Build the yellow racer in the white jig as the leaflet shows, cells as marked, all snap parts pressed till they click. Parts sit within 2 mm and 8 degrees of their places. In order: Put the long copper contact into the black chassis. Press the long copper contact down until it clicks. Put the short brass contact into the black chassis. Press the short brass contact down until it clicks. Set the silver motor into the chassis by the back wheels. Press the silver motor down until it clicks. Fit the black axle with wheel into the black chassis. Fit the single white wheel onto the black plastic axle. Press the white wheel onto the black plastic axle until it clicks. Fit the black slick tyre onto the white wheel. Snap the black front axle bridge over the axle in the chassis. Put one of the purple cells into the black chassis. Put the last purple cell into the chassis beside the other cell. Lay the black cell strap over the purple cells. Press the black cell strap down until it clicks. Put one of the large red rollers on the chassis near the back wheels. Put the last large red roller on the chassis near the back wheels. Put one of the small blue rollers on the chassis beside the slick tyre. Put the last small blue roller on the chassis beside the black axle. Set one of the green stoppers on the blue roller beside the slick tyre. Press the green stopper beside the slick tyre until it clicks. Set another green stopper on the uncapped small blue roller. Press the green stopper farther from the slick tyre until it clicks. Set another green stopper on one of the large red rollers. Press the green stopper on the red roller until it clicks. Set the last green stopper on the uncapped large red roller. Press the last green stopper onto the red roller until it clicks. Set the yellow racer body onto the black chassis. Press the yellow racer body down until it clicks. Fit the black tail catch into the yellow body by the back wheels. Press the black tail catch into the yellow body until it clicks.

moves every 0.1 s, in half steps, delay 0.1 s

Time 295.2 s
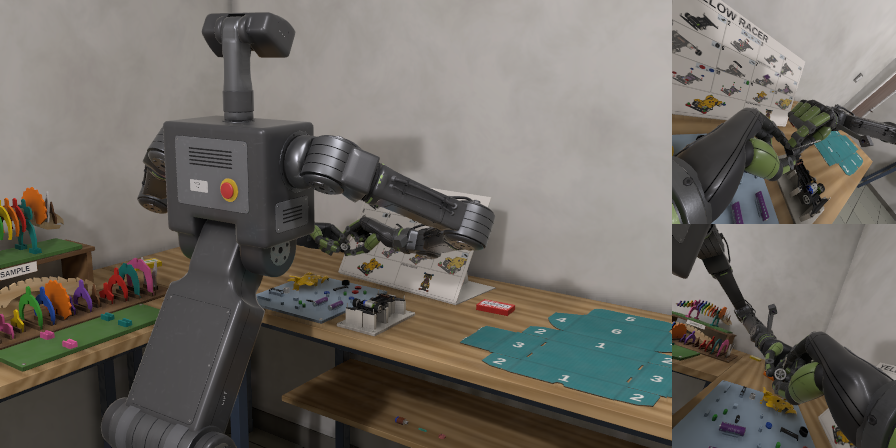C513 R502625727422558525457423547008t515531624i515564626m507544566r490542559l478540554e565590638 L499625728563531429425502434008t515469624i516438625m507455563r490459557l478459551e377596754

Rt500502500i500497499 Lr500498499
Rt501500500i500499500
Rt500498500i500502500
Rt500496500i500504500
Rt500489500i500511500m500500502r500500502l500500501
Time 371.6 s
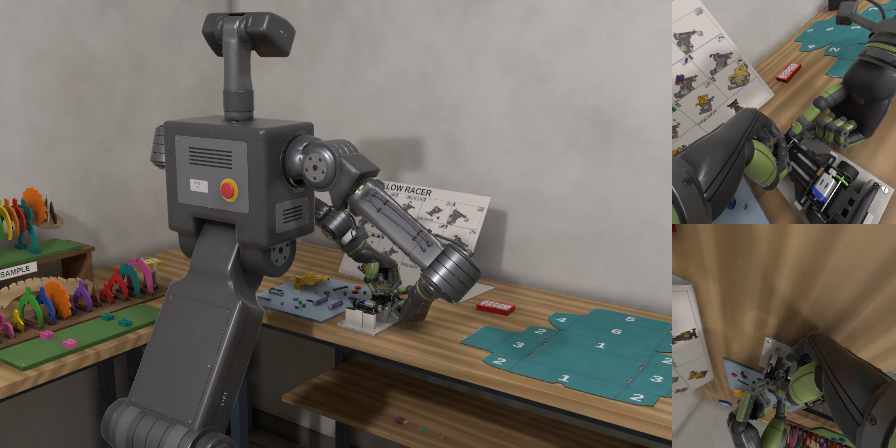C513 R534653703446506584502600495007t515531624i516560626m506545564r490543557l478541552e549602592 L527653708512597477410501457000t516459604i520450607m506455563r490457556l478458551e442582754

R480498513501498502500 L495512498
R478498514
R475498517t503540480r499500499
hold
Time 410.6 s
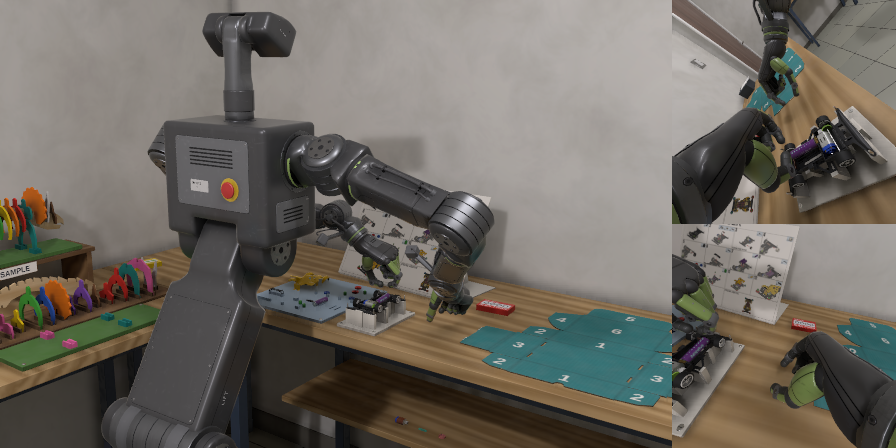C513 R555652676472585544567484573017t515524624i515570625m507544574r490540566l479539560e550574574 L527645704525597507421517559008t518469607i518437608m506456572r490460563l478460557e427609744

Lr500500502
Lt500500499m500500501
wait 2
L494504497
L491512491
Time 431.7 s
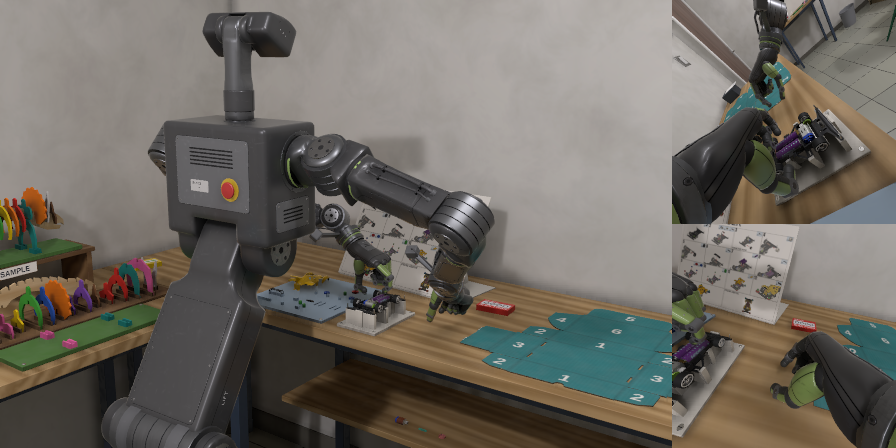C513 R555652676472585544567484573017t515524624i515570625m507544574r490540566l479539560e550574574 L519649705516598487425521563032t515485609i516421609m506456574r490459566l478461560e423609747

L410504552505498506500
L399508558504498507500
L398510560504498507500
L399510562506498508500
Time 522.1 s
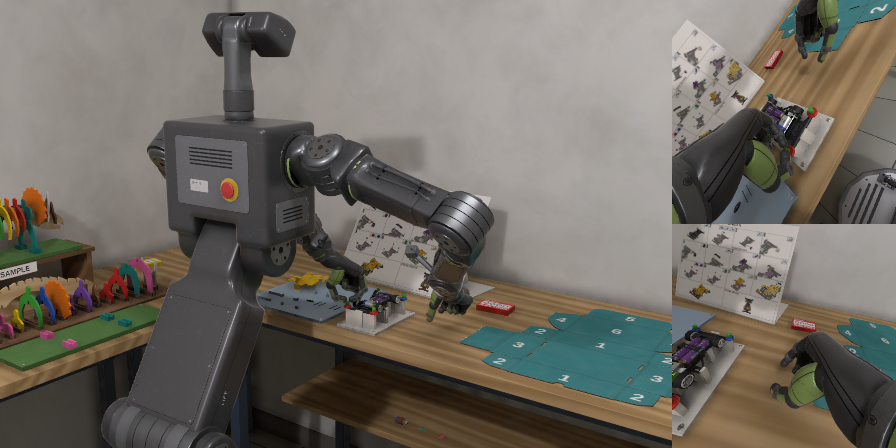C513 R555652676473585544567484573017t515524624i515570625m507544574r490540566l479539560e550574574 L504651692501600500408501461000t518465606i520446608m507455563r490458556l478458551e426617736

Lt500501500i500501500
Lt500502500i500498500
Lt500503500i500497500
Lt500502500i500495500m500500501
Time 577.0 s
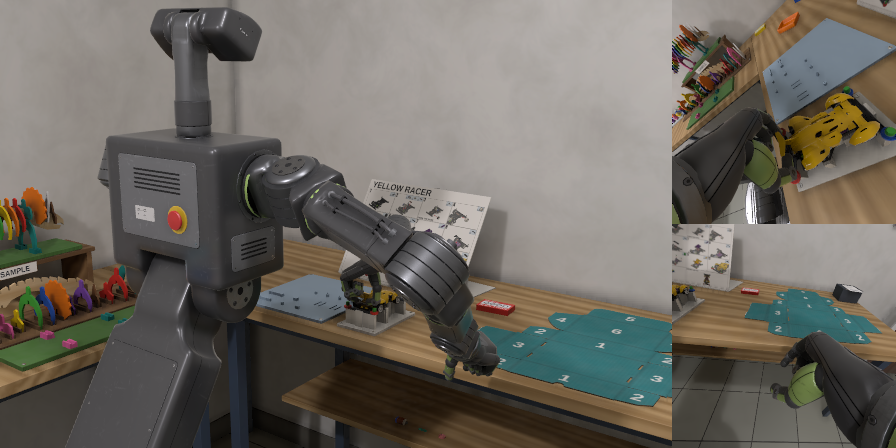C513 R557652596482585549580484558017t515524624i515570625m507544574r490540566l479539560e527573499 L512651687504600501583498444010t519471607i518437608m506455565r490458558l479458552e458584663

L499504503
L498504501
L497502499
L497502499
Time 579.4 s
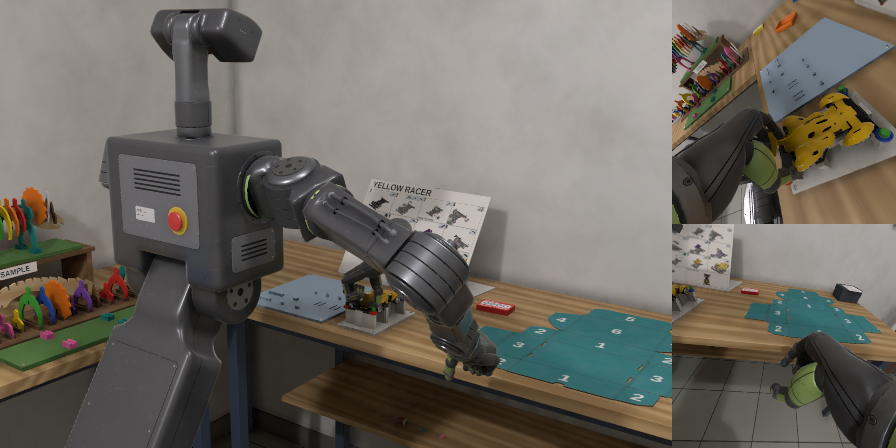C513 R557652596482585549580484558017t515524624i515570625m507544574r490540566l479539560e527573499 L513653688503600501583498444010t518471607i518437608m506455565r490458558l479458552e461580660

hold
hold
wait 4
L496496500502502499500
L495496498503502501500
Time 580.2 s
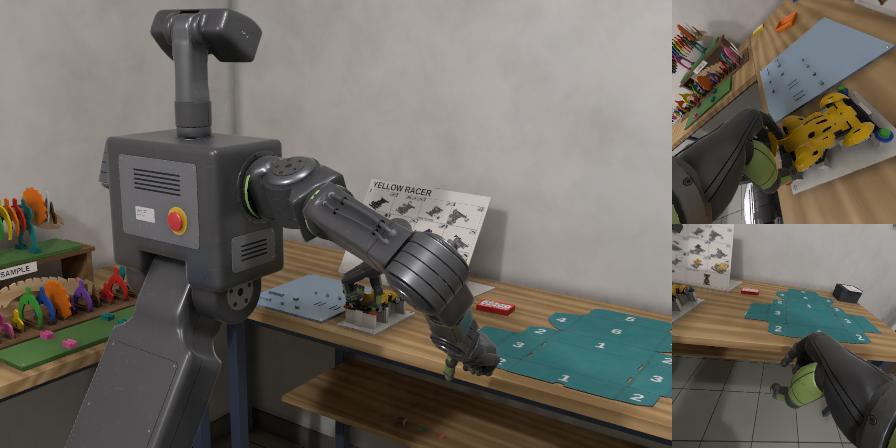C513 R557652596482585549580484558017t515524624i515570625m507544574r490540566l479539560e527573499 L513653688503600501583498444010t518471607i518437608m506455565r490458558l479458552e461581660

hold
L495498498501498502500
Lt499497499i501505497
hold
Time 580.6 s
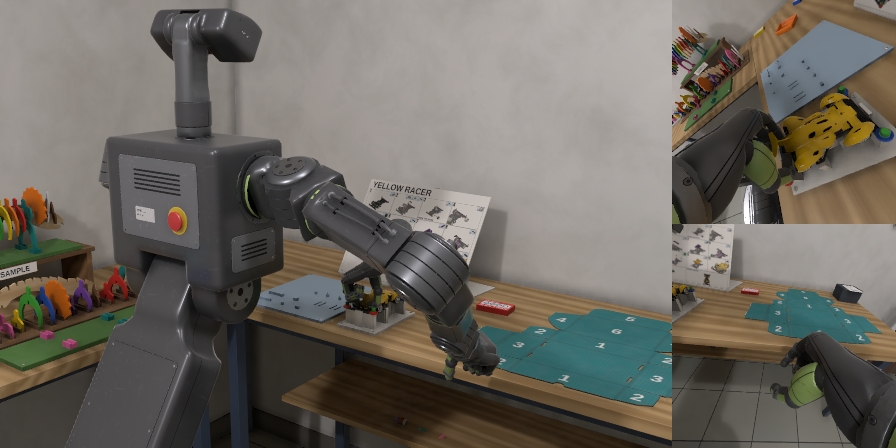C513 R557652596482585549580484558017t515524624i515570625m507544574r490540566l479539560e527573499 L513653688502600503583500444010t518471607i518437608m506455565r490458558l479458552e462581660

hold
hold
Lt500497498
Lt500499499i500502499
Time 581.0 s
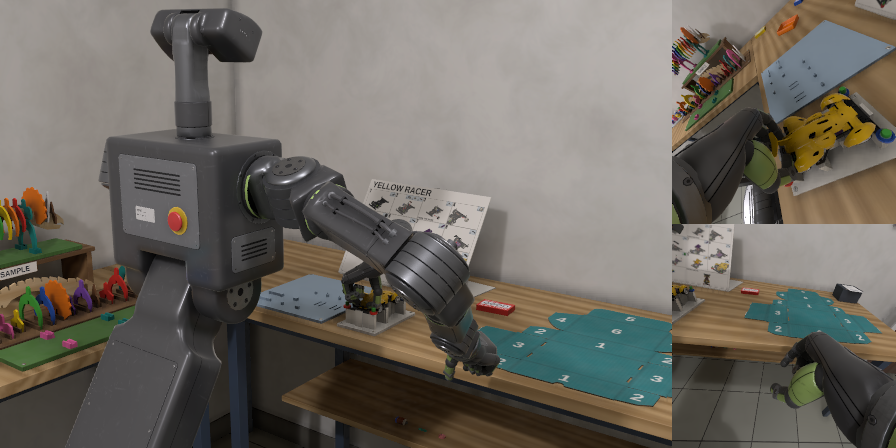C513 R557652596482585549580484558017t515524624i515570625m507544574r490540566l479539560e527573499 L513653688502600503583500444010t518471607i518437608m506455565r490458558l479458552e462581659

Lt500501500i500499500
Lt500502500i500498500
hold
hold
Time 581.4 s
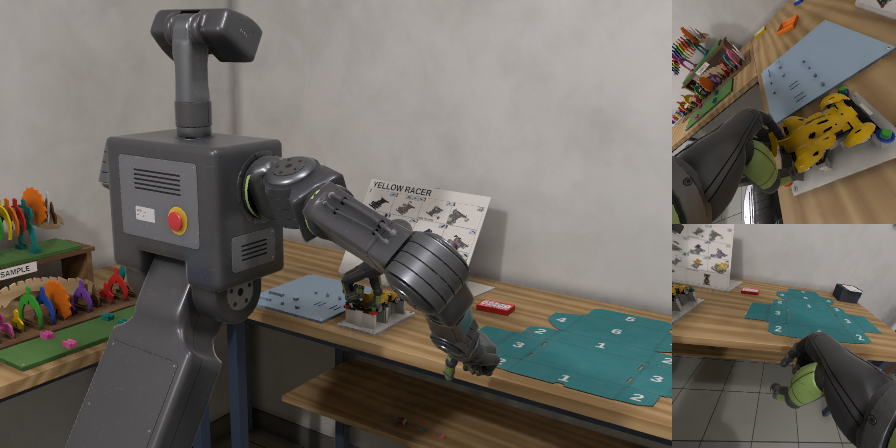C513 R557652596482585549580484558017t515524624i515570625m507544574r490540566l479539560e527573499 L513653688502600503583500444011t518472607i519437608m506455565r490458558l479458552e462581659

Lt500501500
Li500498500
hold
L496494500500502500500i499497501
L495490498502504499500e494504514
L494488497504508500500t500499500
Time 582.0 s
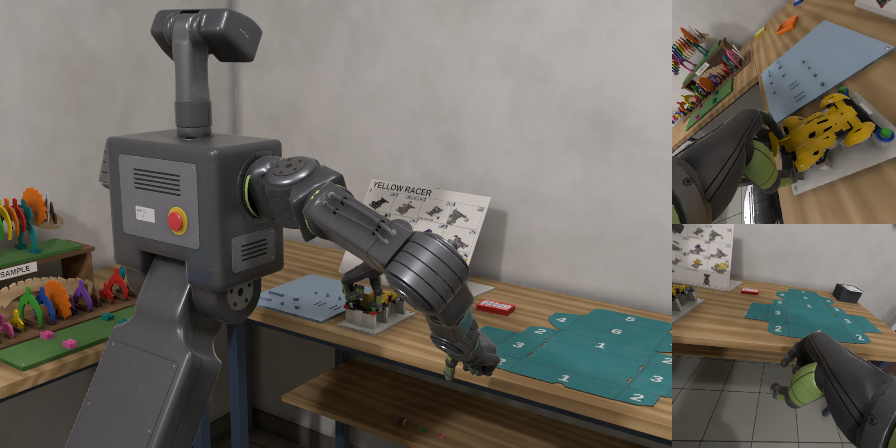C513 R557652596482585549580484558017t515524624i515570625m507544574r490540566l479539560e527573499 L513653688502600503583500444014t518474607i519435607m506455565r490458558l479458552e462581660

L494492497507510501500m500501504r500500502l500501502
Lt500499499i500500499m500501505r500500504l501503503
L496496497503504501500t500499499m500500506r500501503l501502504
L497496499500502500500m500500505r500500502l501502503
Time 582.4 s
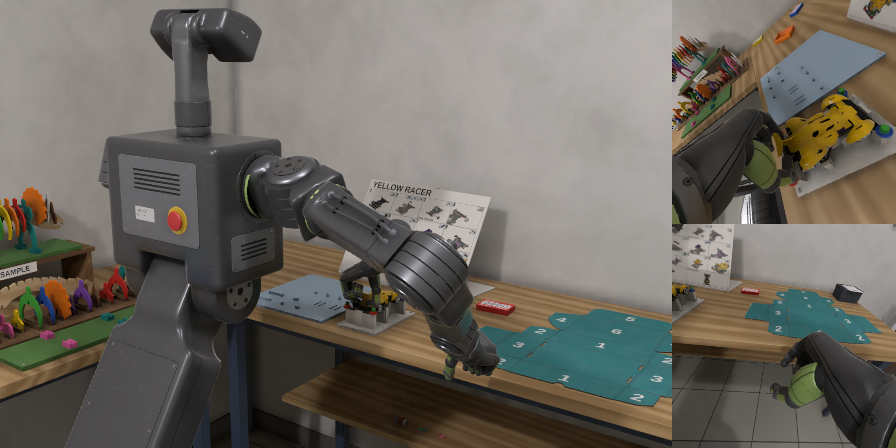C513 R556652596482585549580484558017t515524624i515570625m507544574r490540566l479539560e527573499 L512651688501600506579503439013t518473607i518433608m506456568r490459560l478460554e459581664

Li500501500m500500504r500500502l500501502
Lm500501503r500500502l500500502
Lr500500502l500500502
Lt500495500i500505500r500501503l500499503
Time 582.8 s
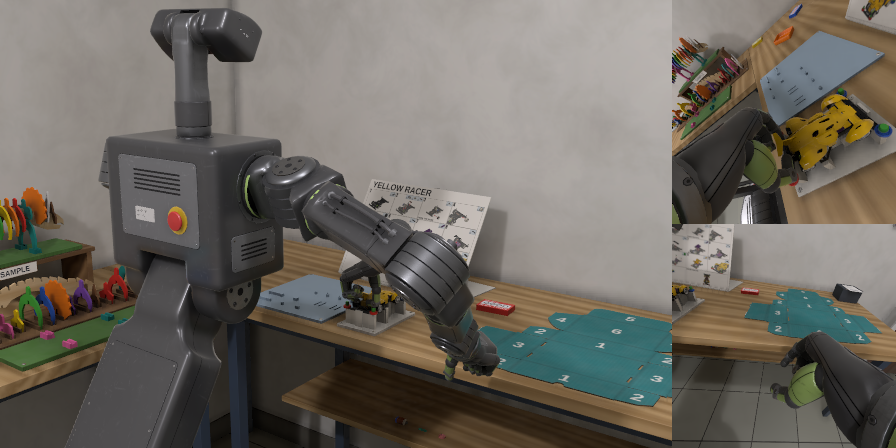C513 R557652596482585549580484558017t515524624i515570625m507544574r490540566l479539560e527573499 L512651688501600506579503439012t518472606i518434608m506456574r490459563l479461557e459581664

Lr500501503
Li500505500e502510495
L497500499i501505500r500500501
Lt500499500i501505500
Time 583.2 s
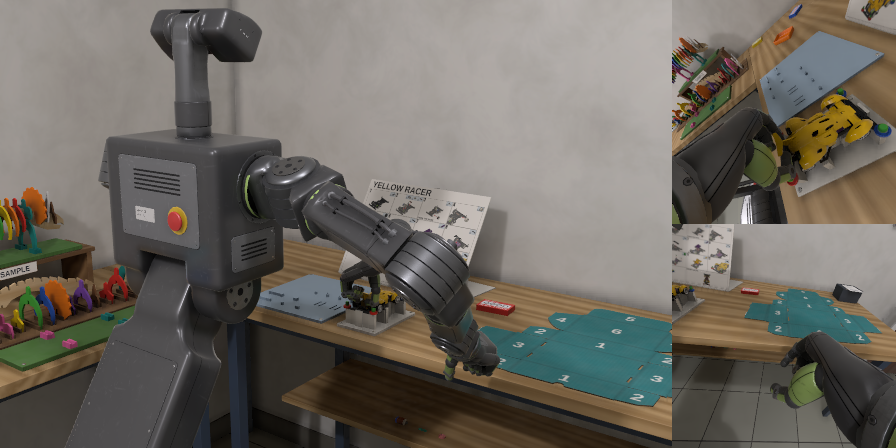C513 R557652596482585549580484558017t515524624i515570625m507544574r490540566l479539560e527573499 L512651688501600506579503439005t518468606i518439608m506457574r490460566l478461560e459581664

L497498499502500499500t500498500i501505500
Lt499497500i500505500
Lt500497500i500505500
Lt500497500i500505500
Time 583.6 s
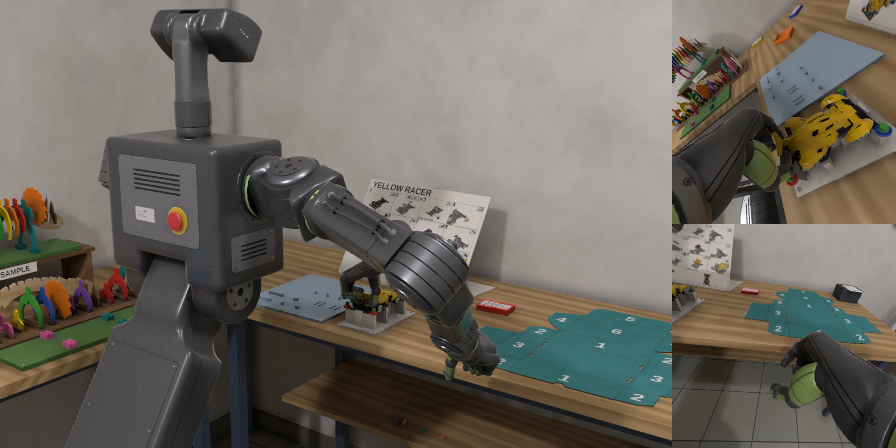C513 R556652596482585549580484558017t515524624i515570625m507544574r490540566l479539560e527573499 L512652688502600507579503439000t517465607i519445608m506457574r490460566l478461560e459582664

Lt500497500
Lt500497500
L496500500t500496500
L497502499t500496500
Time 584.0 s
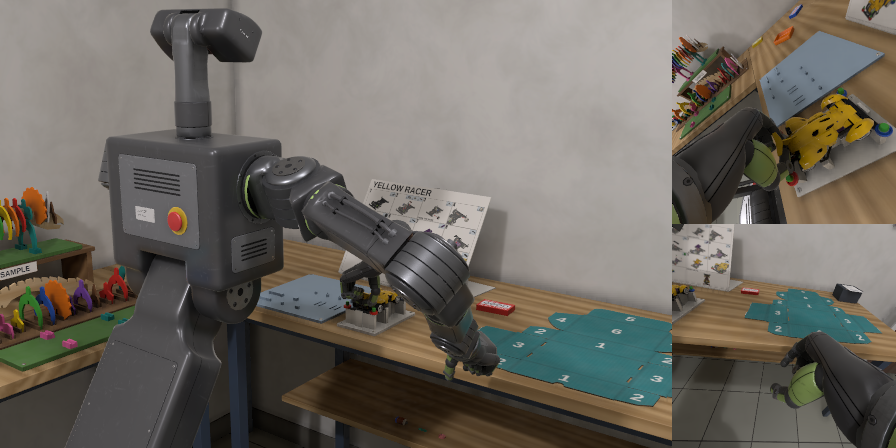C513 R557652596482585549580484558017t515524624i515570625m507544574r490540566l479539560e527573499 L512652688502600507579503439000t517462607i519448608m506457574r490460566l478461560e459582664

L497504499t500498499
L497502499t500495497i501506497m500500499r500500499l501500499
L496502500t501498498i501504498m500500497r500500497l501500497
L497504499t501491495i502510494
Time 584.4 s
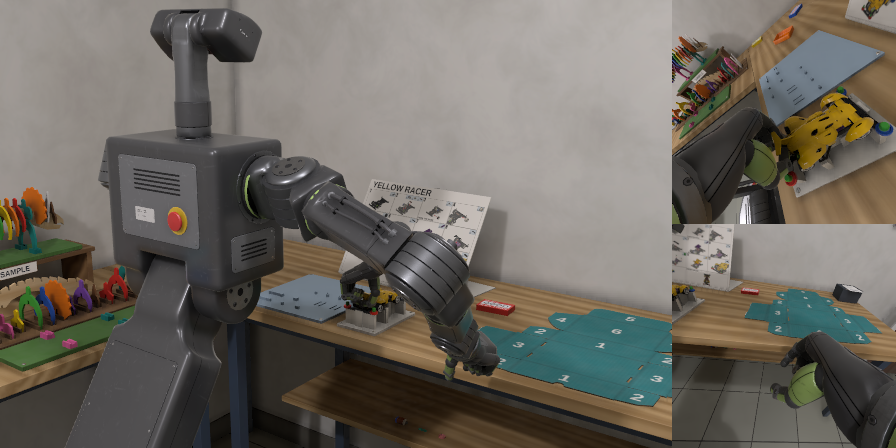C513 R557652596482585549580484558017t515524624i515570625m507544574r490540566l479539560e527573499 L512652688502600507579503439000t517460606i519449608m506457573r490460566l479461559e459583663

L497504499t503485490i504515489m500500497r500500497
L497498499t503482488i504517487m500500497r500500497l500500498
Lm500500497l500500498
Lt503482488m500500497r500500497l501500498
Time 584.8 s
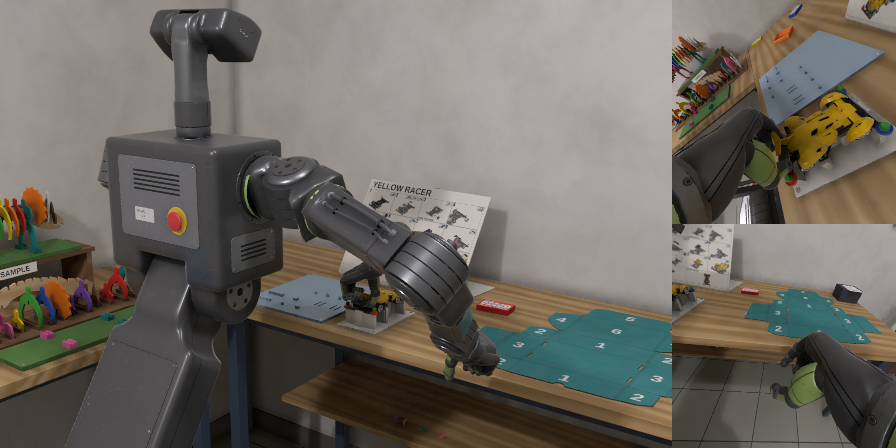C513 R556652596482585549580484558017t515524624i515570625m507544574r490540566l479539560e527573499 L512653688502600507579503439000t517460606i519450607m506457569r490460562l479460556e459583663

Lm500500497r500500497l501499498
Lm500500497l501499498
Lm500500497r500499497l500500498
Ll500500498
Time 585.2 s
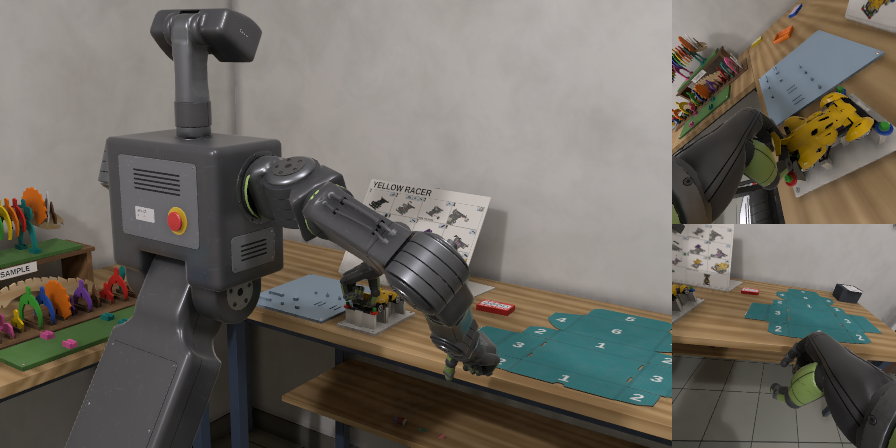C513 R557652596482585549580484558017t515524624i515570625m507544574r490540566l479539560e527573499 L512653688502600507579503439000t517459606i519450607m506457565r490460559l479460553e459583663

Lt502487492i503511492m500500497r500499497l500500498
L497500499t501492495i502507495l500499498
L497502499t501497497i501502498m500499497r500499497l500499498
Lt500500499i500499500m500499499r499499499
Lt500501499m500499502r499498501l500499501
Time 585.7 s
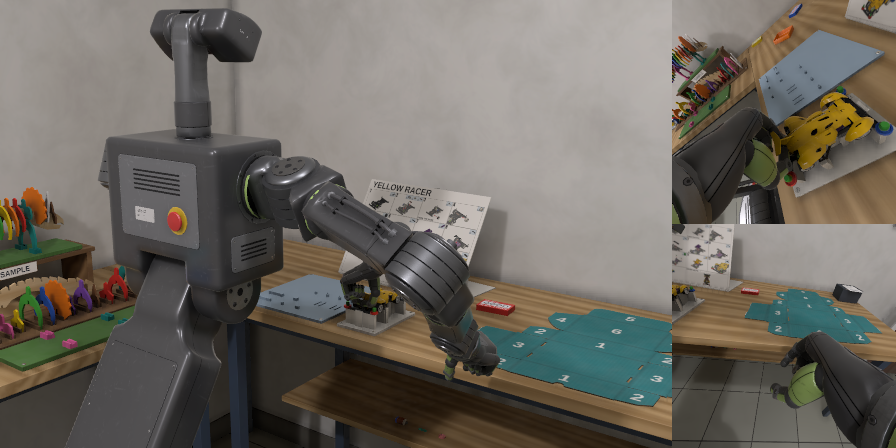C513 R556652596482585549580484558017t515524624i515570625m507544574r490540566l479539560e527573499 L512653688502600507579503439000t517460606i519450607m506456562r490459556l478459551e459583663

Lm500500504r499499503l500500502
Lt501495497i501505497m500500505r500500504l501501503
L495500498t502488493i503511493
Lt503483490i504515489m500499500r500500501l501500500
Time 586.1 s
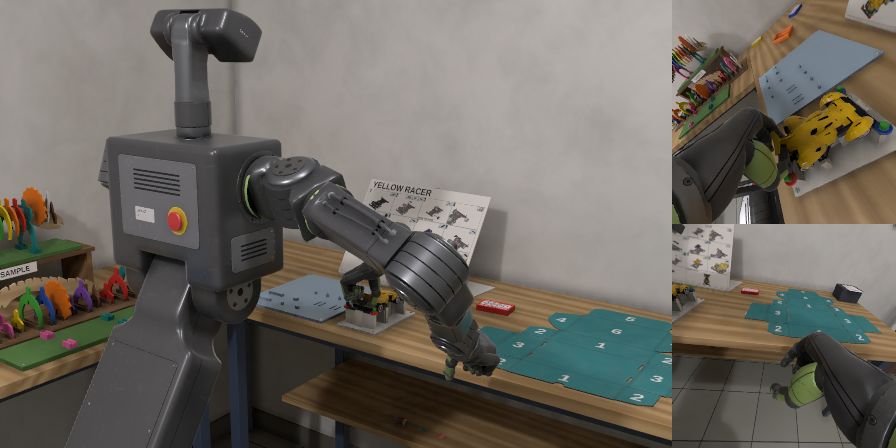C513 R557652596482585549580484558017t515524624i515570625m507544574r490540566l479539560e527573499 L513653688502600507579503439000t517461605i520449607m506456565r490458558l478459552e459583662

Lm500499498r500499498l500499499
Lt503482489i504515489m500500497l500499498
Lm500500498r500499498
L496498500
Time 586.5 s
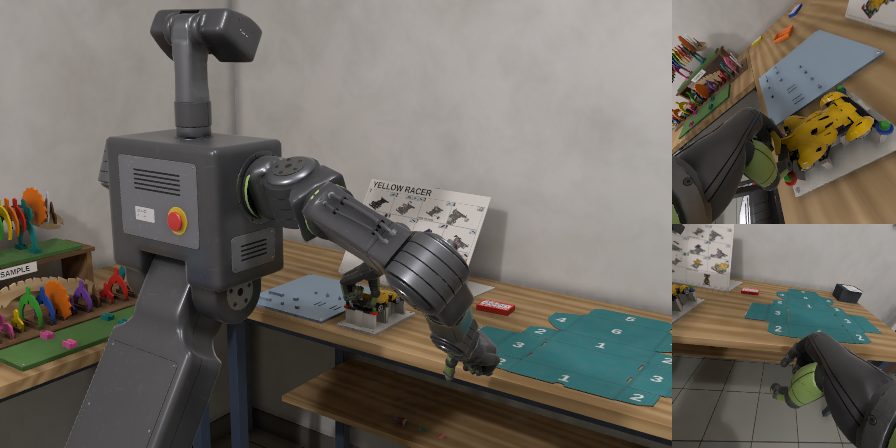C513 R557652596482585549580484558017t515524624i515570625m507544574r490540566l479539560e527573499 L512653688502600507579503439000t517460605i520450606m506455564r490458557l478459552e459583663

Lt503482489i504516489r500499499
L494498501m500500499e502510495
L494502501e503512492
L494506501t502486491i503512491m500499498r500499498l500499498e504508491
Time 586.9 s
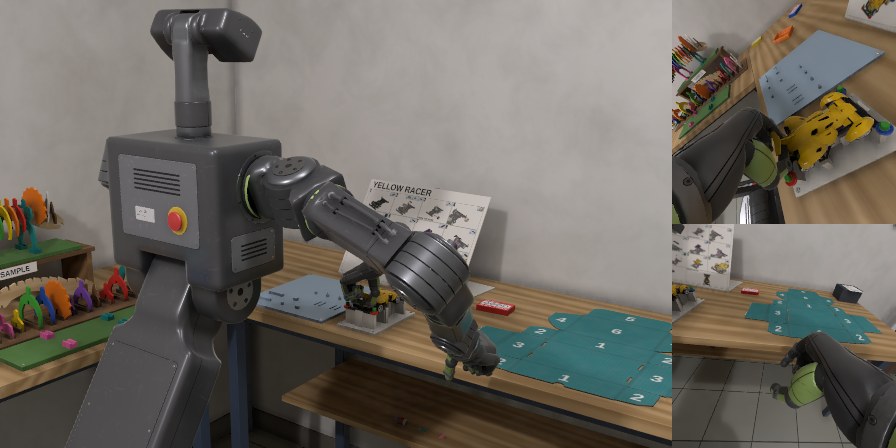C513 R557652596482585549580484558017t515524624i515570625m507544574r490540566l479539560e527573499 L512653688502600507579503439000t517459606i519450607m506455563r490457556l478458551e459584663

L496508500t502491495i502508495m500499497e508508489
L496512500t502486491i503513491m500499499e507508487
L496516500t503483488i504516488e509508486
L496518500i504516489m500500502r499501501l500500501e508510485
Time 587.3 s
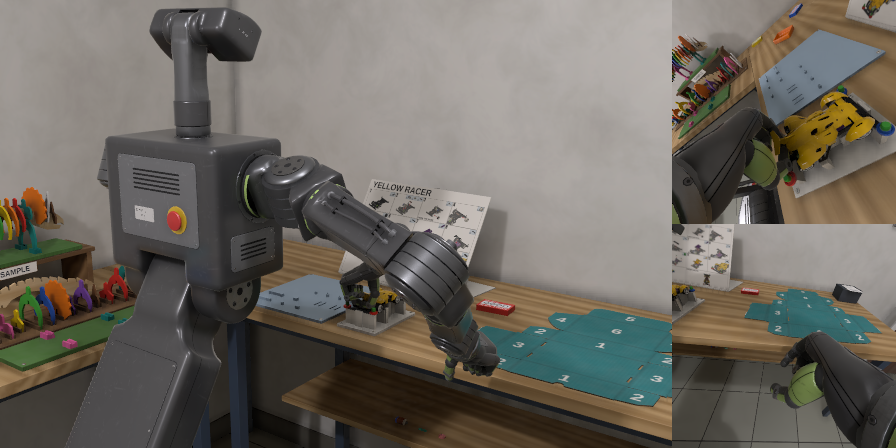C513 R556652596482585549580484558017t515524624i515570625m507544574r490540566l479539560e527573499 L512653688502600507579503439000t517459605i519449606m507454560r490456555l478457550e459584662

L496522500t503482489e509512482
L496526500m500501501e509512479
L496526500498500501500e508510480
L499500503500500500500l501501500e502500499
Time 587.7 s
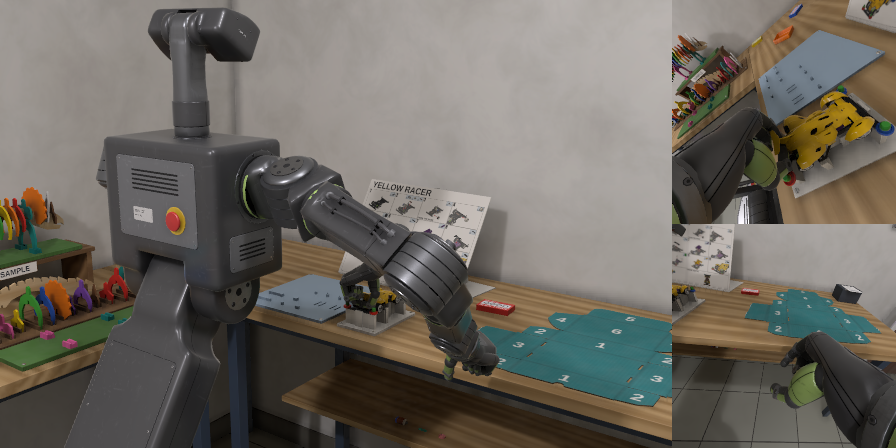C513 R556652596482585549580484558017t515524624i515570625m507544574r490540566l479539560e527573499 L512653688502600508579503439000t517459604i520449606m507454562r489457556l478457550e460584661

hold
L499504503
hold
hold
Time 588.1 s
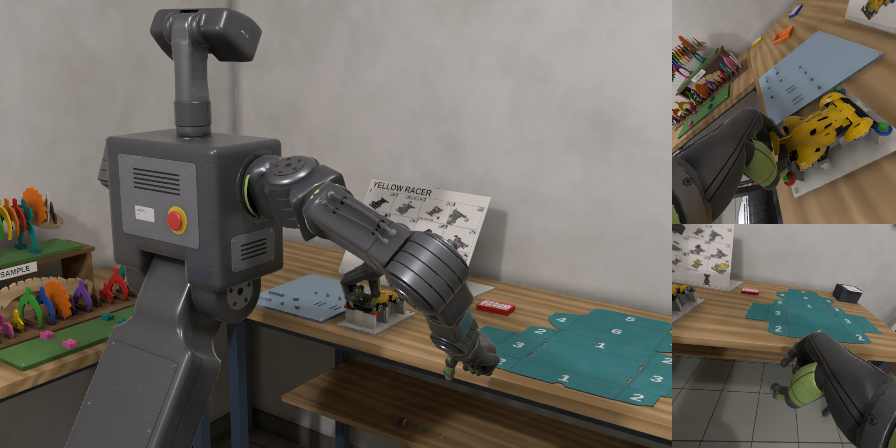C513 R556652596482585549580484558017t515524624i515570625m507544574r490540566l479539560e527573499 L513653688502600508579503439000t517459606i519449607m507455562r489457556l478458550e459584661

hold
hold
L496494500t503485490i503514490m500500501r500500501l500500501
L494484497t501496498i500501497m500501505r501502503l501501503
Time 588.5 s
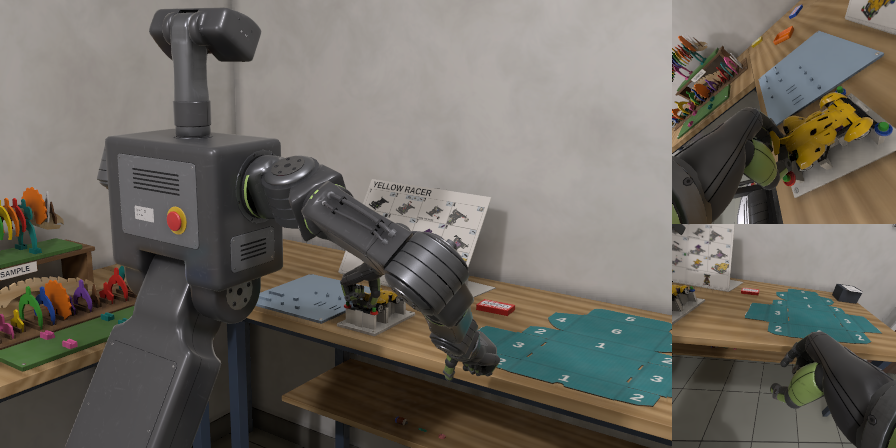C513 R556652596482585549580484558017t515524624i515570625m507544574r490540566l479539560e527573499 L513653688502600508579503439000t517459606i519449607m507455562r489457556l478458550e460584661

L489482492t500514500i498484500m500501508r500501505l501502507
L485484485t499520502i497476501r500502506l501502505
L479486477t499520503r500501504l500501503
L473486471500504500500t499512501m500500505r500500502l500500502
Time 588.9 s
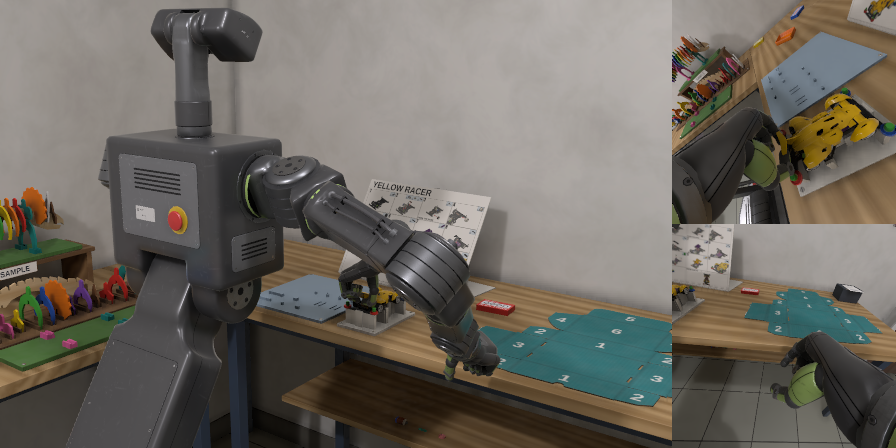C513 R557652596482585549580484558017t515524624i515570625m507544574r490540566l479539560e527573499 L511651687502600508579503439008t517469606i518437607m507456569r490459561l479460556e457584666

L467478477499520498500t500505499r500500502
L463468486498536496500r500500502
L462462493498544496500r500500502l501500502
L463462494497546499500r500500502e455472555
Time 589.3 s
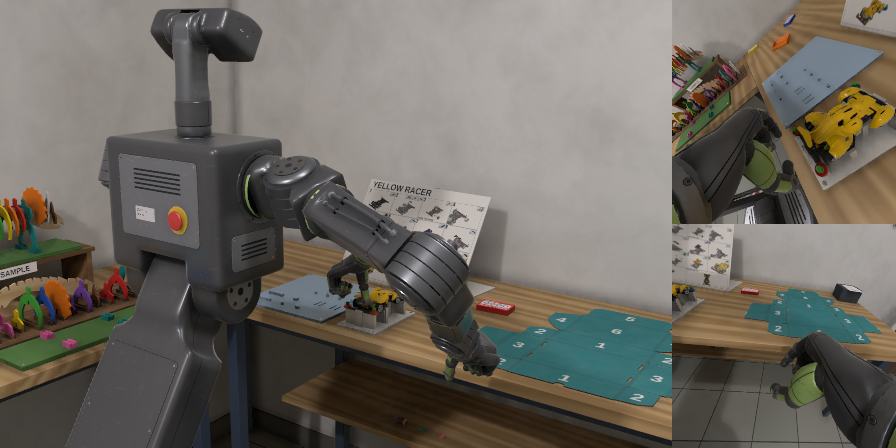C513 R557652596482585549580484558017t515524624i515570625m507544574r490540566l479539560e527573499 L505646681505600507569502428025t516481606i516425608m507456574r490459564l478460558e448584678

L466464495497544499500e456468550
L468466494498542496500e456468546
L473472496498536496500e462474536
L478478498499526498500e470482525
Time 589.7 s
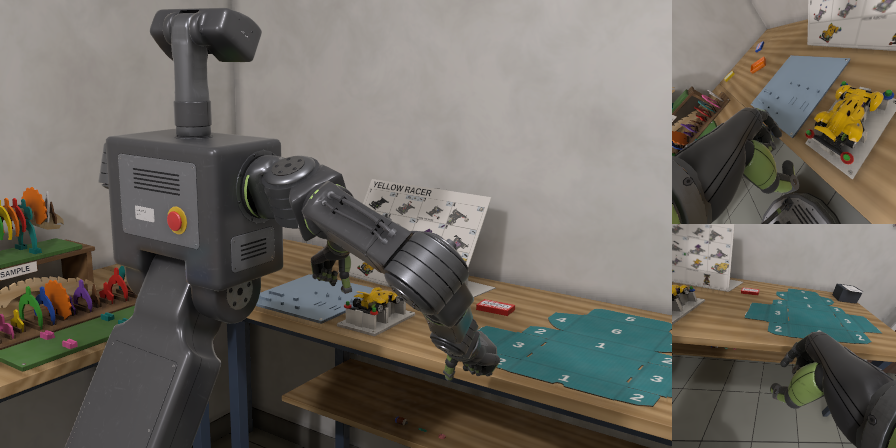C513 R557652596482585549580484558017t515524624i515570625m507544574r490540566l479539560e527573499 L497639680508600504541500409025t517481606i516425608m507456574r490459566l479461559e438577690

L487488498500514500500
hold
hold
hold
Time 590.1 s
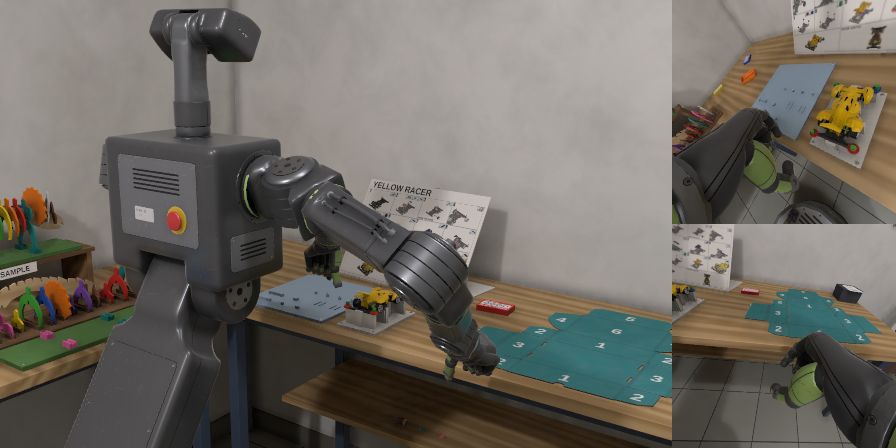C513 R556652596482585549580484558017t515524624i515570625m507544574r490540566l479539560e527573499 L494636680509600502529500404025t517481606i516425608m507456574r490459566l479461559e434575693

hold
L498494513502506504500
L498492526506514508500
L497504547512526514500
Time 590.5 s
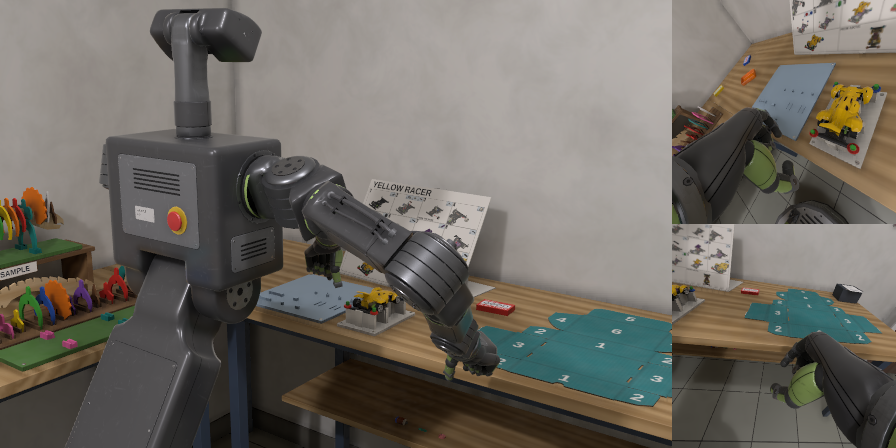C513 R557652596482585549580484558017t515524624i515570625m507544574r490540566l479539560e527573499 L495635681508600503528501404025t517481606i516425608m507456574r490459566l479461559e434574693

L497522563517536520500
L496532570521538523500
L497534572521540523500
L497534572520540521500e496490505
